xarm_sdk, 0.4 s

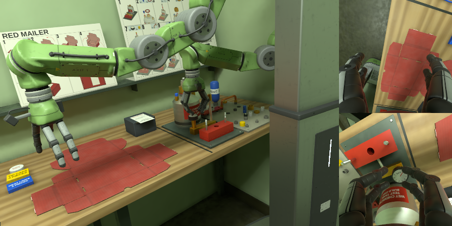R 290 208 112, 1 0 -100, 19 98 0, 28, tips 18 -22 145, 18 21 145, -18 21 145, -18 -21 145. L 73 764 179, 0 0 -100, 92 40 0, 126, tips 18 74 147, 18 -74 147, -18 -74 147, -18 74 147. Base. Camera -633 701 458, 88 -35 -31, -41 -91 -12
right.set_servo_cartesian([289.5, 208.3, 112.2, 179.9, 0.3, 168.9])
right.set_gripper_position(186)
right.move_thumb(18.4, -22.4, 145.2)
right.move_index(18.4, 21.3, 145.3)
right.move_middle(-18.4, 21.3, 145.3)
right.move_ring(-18.4, -21.4, 145.2)
left.set_servo_cartesian([73.2, 764.0, 178.9, -179.9, 0.1, 113.4])
left.set_gripper_position(850)
left.move_thumb(18.4, 74.0, 146.6)
left.move_index(18.4, -74.1, 146.5)
left.move_middle(-18.4, -74.1, 146.5)
left.move_ring(-18.4, 74.1, 146.5)
base.move(0.0, 0.0, 0.0)

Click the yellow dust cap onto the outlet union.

right.set_servo_cartesian([250.3, 154.9, 117.8, 180.1, 0.0, 209.3])
right.set_gripper_position(218)
right.move_thumb(18.4, -24.5, 146.4)
right.move_index(18.4, 24.6, 146.4)
right.move_middle(-18.4, 24.1, 146.4)
right.move_ring(-18.4, -24.1, 146.2)
left.set_servo_cartesian([72.6, 763.5, 179.4, -180.0, 0.1, 113.4])
base.move(0.1, 0.0, 0.0)
